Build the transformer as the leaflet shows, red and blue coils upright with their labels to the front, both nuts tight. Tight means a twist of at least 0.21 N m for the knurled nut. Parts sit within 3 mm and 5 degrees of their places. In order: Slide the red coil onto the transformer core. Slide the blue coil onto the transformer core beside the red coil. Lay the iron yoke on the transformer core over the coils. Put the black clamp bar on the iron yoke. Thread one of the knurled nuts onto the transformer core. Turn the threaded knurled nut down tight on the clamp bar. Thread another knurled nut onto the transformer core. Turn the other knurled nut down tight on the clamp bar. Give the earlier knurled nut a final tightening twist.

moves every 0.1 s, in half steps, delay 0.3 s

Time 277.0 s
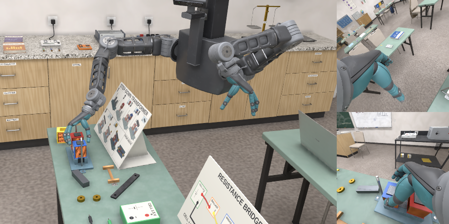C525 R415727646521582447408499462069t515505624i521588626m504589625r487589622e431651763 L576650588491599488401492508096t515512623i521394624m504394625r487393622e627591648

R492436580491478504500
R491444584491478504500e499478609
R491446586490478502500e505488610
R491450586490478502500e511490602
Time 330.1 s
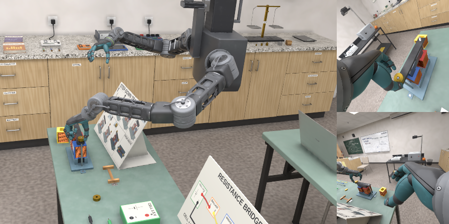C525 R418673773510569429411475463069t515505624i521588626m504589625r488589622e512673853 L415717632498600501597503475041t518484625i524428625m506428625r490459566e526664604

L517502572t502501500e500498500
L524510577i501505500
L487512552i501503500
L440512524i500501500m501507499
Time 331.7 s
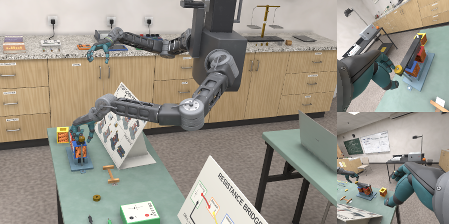C525 R417672772510569428411474463069t515505624i521588626m504589625r488589622e512673853 L423715633496600500597504475036t514478624i522425625m506428625r490459566e534664598

L438500488m500503500
L473496463i500499500m500501500
L490500447m500499500
L486500440t493497500
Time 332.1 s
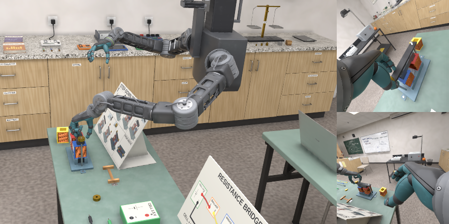C525 R418673773510569429411475463069t515505624i521588626m504589625r488589622e512673853 L417717641497600501597503474034t515478624i524429625m507429625r490459566e528665603

L517496443t491494500
L556496460t492489499
L560504502t498497499
L529502545t500500499
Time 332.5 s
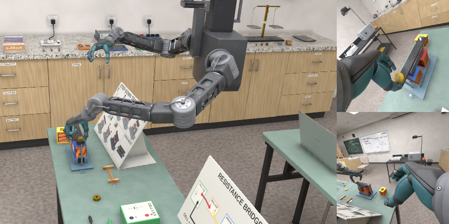C525 R418673773510569429411475463069t515505624i521588626m504589625r488589622e512673853 L415717632497600501597503475039t517483625i524429625m506428625r490459566e526664604

L515500573t502501500
L521506583i502507499e497502503
L488514556i501505500e468504520
L442512524i500501500m501506499e437504539
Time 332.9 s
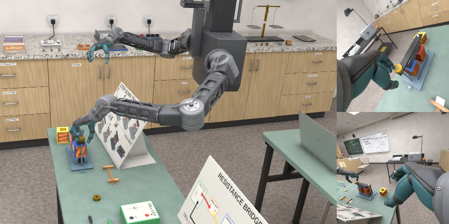C525 R417672772510569428411474463069t515505624i521588626m504589625r488589622e512673853 L423715632496600500597504475036t514477624i522424626m506428625r490459566e534664598

L438498490i500499500
L473496461m500501500
L490502447t498499500i500499500
L484502442t492499500
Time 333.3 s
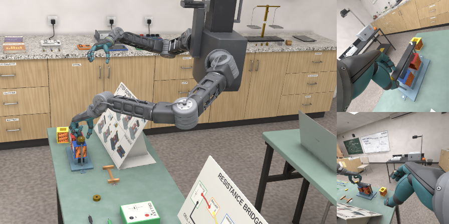C525 R418673773510569429411475463069t515505624i521588626m504589625r488589622e512673853 L417717641497600501597503474034t515478624i524430625m507428625r490459566e528665603

L497498453t490496500
L522494480t490489499
L534502515t498496499
L524506533t500499500
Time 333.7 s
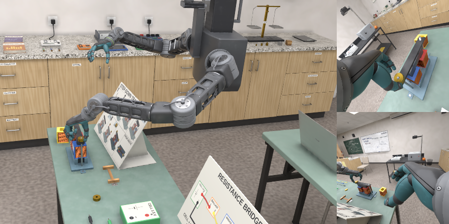C525 R418673773510569429411475463069t515505624i521588626m504589625r488589622e512673853 L415717632498600501597503475041t517484625i523428625m507429625r490459566e526664604

L506502527
hold
hold
hold
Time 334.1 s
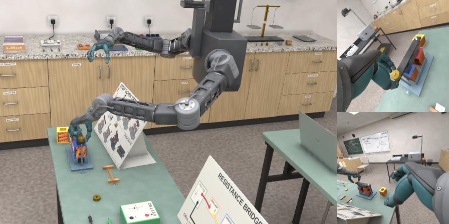C525 R418673773510569429411475463069t515505624i521588626m504589625r488589622e512673853 L420717635497600501597503474034t514478624i523428625m507429625r490459566e530664601

L502498518
L504496536
L488498536
L470500519
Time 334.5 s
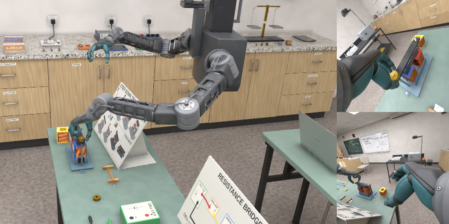C525 R418672773510569429411475463069t515505624i521588626m504589625r488589622e512673853 L420717636497600501597503474035t514478625i523428625m507429625r490459566e530664601

L475500487
L491500461
L491500445
L484500440
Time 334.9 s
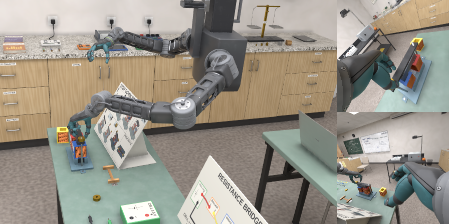C525 R417672773510569429411475463069t515505624i521588626m504589625r488589622e512673853 L416717642497600501597503474035t515478625i523428625m507429625r490459566e527665604

L517498441t490495499
L558496460t491490498e562488457
L560504502t498497499e548492468
L527504545t500499500e511498493
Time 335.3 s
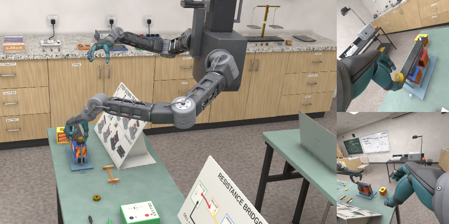C525 R418673773510569429411475463069t515505624i521588626m504589625r488589622e512673853 L415717632497600501597503475039t517483625i523428625m507429625r490459566e526665604

L517504572t502501501m500499500
L524512579i501505500
L488514554i501504500m501504499
L440514524i501501500m501507499
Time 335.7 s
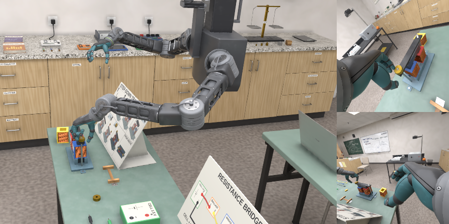C525 R417672772510569428411474463069t515505624i521588626m504589625r488589622e512673853 L423715632496600500597504475036t514477624i522424625m506428625r490459566e534663598

L438500488
L473496461i500499500m500501500
L490500447
L486500442t493498499m500499500
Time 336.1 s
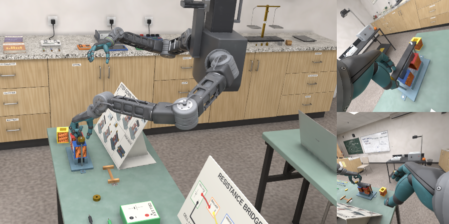C525 R418673773510569429411475463069t515505624i521588626m504589625r488589622e512673853 L417717641497600501597503474035t515478625i524429625m507428625r490459566e528665603

L517498443
L558496458t491489498
L560504502t498497499
L527502545t501500500
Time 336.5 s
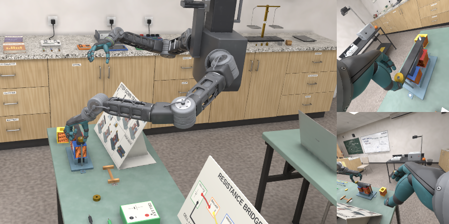C525 R418673773510569429411475463069t515505624i521588626m504589625r488589622e512673853 L415717632497600501597503475039t517483625i524428625m507428625r490459566e526665604

L515500573e496498501
L526504584i502506499
L510514551i501505499
L476514512i501501500m500508499
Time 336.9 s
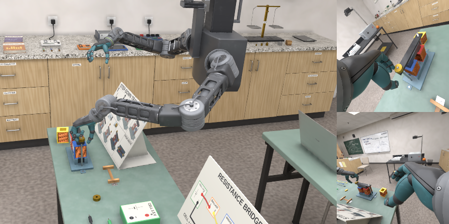C525 R417672772510569428411474463069t515505624i521588626m504589625r488589622e512673853 L423716632496600500597504476037t514477624i522424626m507428625r490459566e535664598

L460502478i501499500m500505499
L474500467m500503500
L492504475m500500501
hold
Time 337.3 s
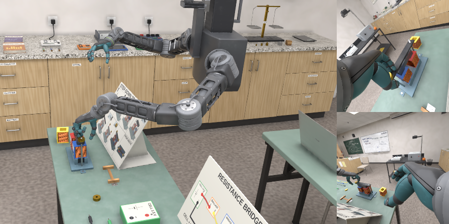C525 R418673773510569429411475463069t515505624i521588626m504589625r488589622e512673853 L422718640497600501597503474034t515478624i524429625m506428625r490459566e532665600

Lm500498500
hold
L501498504
L505496519
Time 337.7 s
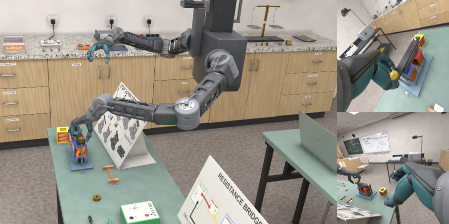C525 R418672773510569429411475463069t515505624i521588626m504589625r488589622e512673853 L420718635497600501597503474035t515478624i524428625m506429626r490459566e530665601

L502496534
L485498534
L468500520
L475498489
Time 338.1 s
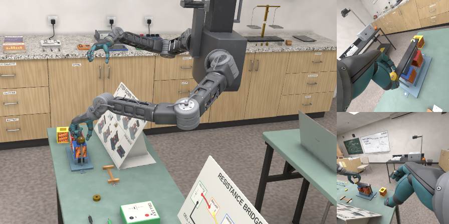C525 R418672773510569429411475463069t515505624i521588626m504589625r488589622e512673853 L420717638497600501597503474035t515478624i524428625m507428625r490459566e530665601

L491498461
L491500445
L483502442t492500500
L499498451
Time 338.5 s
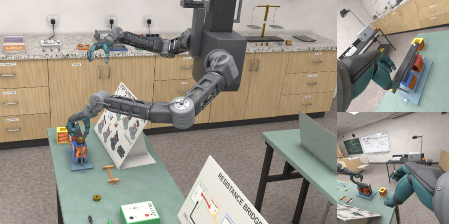C525 R417672773510569429411475463069t515505624i521588626m504589625r488589622e512673853 L416717640497600501597503474035t519478624i524428625m507428625r490459566e526665605

L523496474t487488499
L532502513
L523506536t500498500
L506504527t502501500
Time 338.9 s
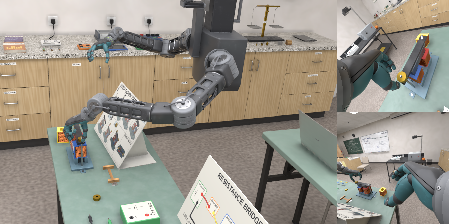C525 R417672773510569429411475463069t515505624i521588626m504589625r488589622e512673853 L416717631497600501597503475038t515481625i524428625m507428625r490459566e527665604

hold
L502500500
hold
L501500504
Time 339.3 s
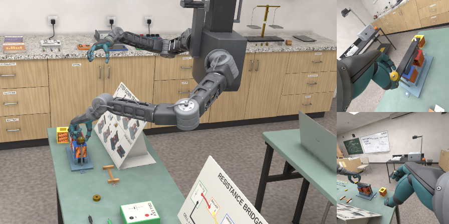C525 R417672773510569429411475463069t515505624i521588626m504589625r488589622e512673853 L419718636497600501597503474035t514478624i524428625m507428625r490459566e530665602

L502498518e500494498
L503498532
L487498532
L470500519
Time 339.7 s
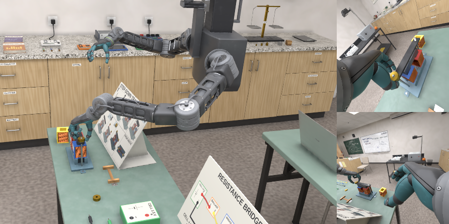C525 R417672773510569429411475463069t515505624i521588626m504589625r488589622e512673853 L420718636497600501597503474036t514478624i524428625m507428625r490459566e530665602

L475498489
L491500461
L491500445
L483500442t493498500
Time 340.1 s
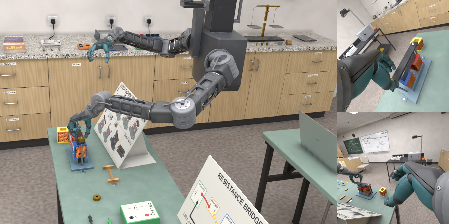C525 R417672773510569429411475463069t515505624i521588626m504589625r488589622e512673853 L416717642497600501597503474036t515479624i524428625m507428625r490459566e527665604

L498498455t491494500
L523496482t491489499
L536504514t498497500
L524506531t500499500
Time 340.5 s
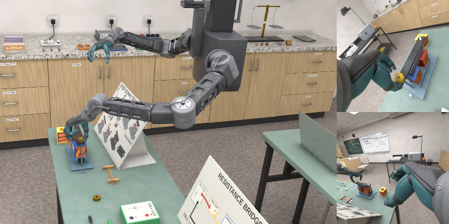C525 R418673773510569429411475463069t515505624i521588626m504589625r488589622e512673853 L415717632497600501597503475040t517483625i524428625m507428625r490459566e526665604

L506502527t502501500
Lt502501500
hold
hold
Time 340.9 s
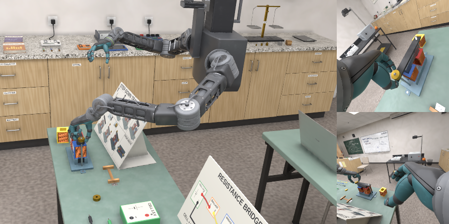C525 R418673773510569429411475463069t515505624i521588626m504589625r488589622e512673853 L420718635497600501597503474034t514477624i524428625m507428625r490459566e530665601

Lt500495500i499504500m500505500
hold
Lt500495500m500505500
Lt500496500i500504500m500505500
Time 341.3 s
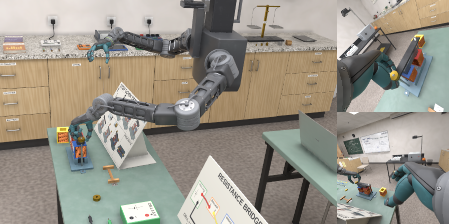C525 R418672773510569429411475463069t515505624i521588626m504589625r488589622e512673853 L420718636497600501597503474035t515478624i524428625m507428625r490459566e530665601

Lt500501500m500505500
Lt500501500i500504501m499500500
L500500500t500495499i500500499m500502499
Lt501487497i500502499m500504498r500500498
Lt501483496i499505498m500508497r500500497
Lt501488497m499507498
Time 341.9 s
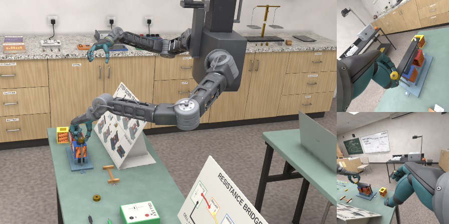C525 R417672773510569429411475463069t515505624i521588626m504589625r488589622e512673853 L420718636497600501597503474026t515475625i524434626m506434626r490459566e530665601

L498500500498494500500r500500497
L498500500498466500500r500500497e501514506
L498500499498434500500t501488497
L498500499500418502500t501487497r500500497
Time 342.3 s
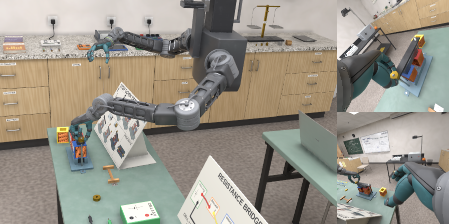C525 R418672773510569429411475463069t515505624i521588626m504589625r488589622e512673853 L420718636497600501597503475023t515472624i523434625m506434625r490459563e530665601

L496500499499414502500t501486496m500507497
L498500499498414500500t502484496i499506499m500508497r500499497
L498500499498420500500t501483495i499507498
L497500497500448502500r500499498
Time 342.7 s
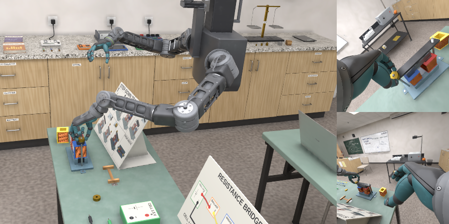C525 R418673773510569429411475463069t515505624i521588626m504589625r488589622e512673853 L420718636497600499598504520023t515472624i523434625m506435625r490459560e529668603

L497500497500478500500r500499498
Lt502482495i500505499
hold
Lt502486497i500504499m500505498
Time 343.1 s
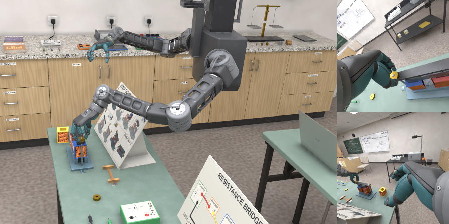C525 R418673773510569429411475463069t515505624i521588626m504589625r488589622e512673853 L419718636496600498579504561022t514473624i523435625m506436625r490458557e523672611

Lt501495499i499501499m500502499
Lt500501500i499499500m500499500
Lt500503500i499496500m500497500
Lt500504500i500495500m500495500
Lt500505499i500494500m500493500r500502505
Lm500494500r500503506
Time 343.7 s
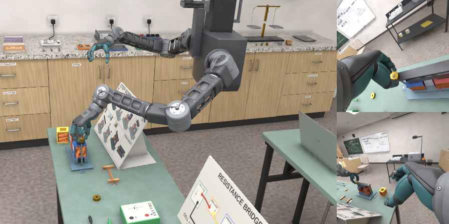C525 R418672773510569429411475463069t515505624i521588626m504589625r488589622e512673853 L419718635497600497578504562025t515475625i523435625m506435625r490458556e523672611

Lt500502500i501497501r500502507
L500500502t501500500r500500506
hold
hold
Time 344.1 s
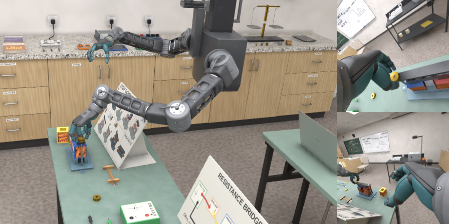C525 R418672773510569429411475463069t515505624i521588626m504589625r488589622e512673853 L419718635497600497578504562037t514480624i523429625m506428625r490460561e522672611

L501474498500504500500t500505500i500494500m500495500r500500501
L506452488500512500500
L519470459500524500500
L535510428500534500500
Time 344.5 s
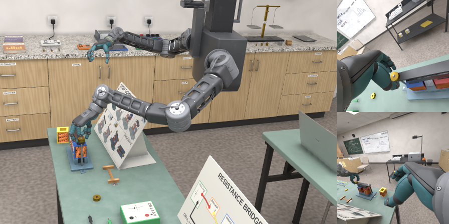C525 R418672773510569429411475463069t515505624i521588626m504589625r488589622e512673853 L419717635497600497579504562038t515480624i524427626m506427625r490460565e522672611

L546536413500540500500e583484440
L546540413500542500500e582478446
L542540414502542500500
L542544414502542500500
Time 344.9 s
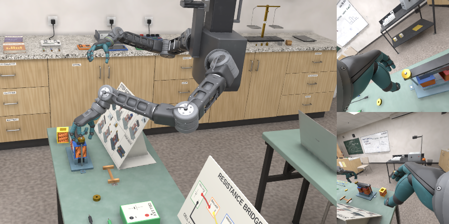C525 R418672773510569429411475463069t515505624i521588626m504589625r488589622e512673853 L424714625497600497589504546048t515485624i524421626m506422625r490460566e530670604

L544544414502542500500
L540542417500540500500
L531534431500532502500
L525526449500526502500
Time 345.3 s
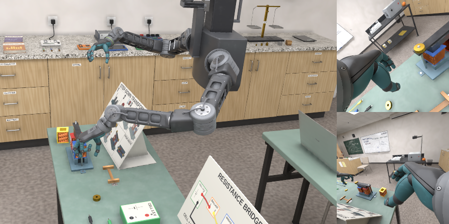C525 R418672773510569429411475463069t515505624i521588626m504589625r488589622e512673853 L433723607497600499599503516048t515485624i524421626m506422625r490460566e545665594

L523524458500522500500
L523524456500522500500
L525532447500526500500
L528540442500532500500
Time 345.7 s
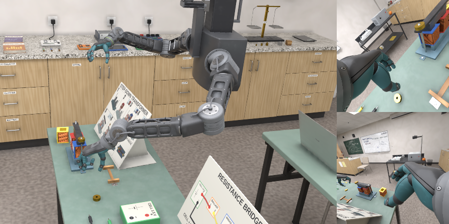C525 R418672773510569429411475463069t515505624i521588626m504589625r488589622e512673853 L439730594496600500600504494048t515485624i524421626m506422625r490460566e553663591

L523548456500530500500
L513548475500526500500
L504532491500516500500
hold
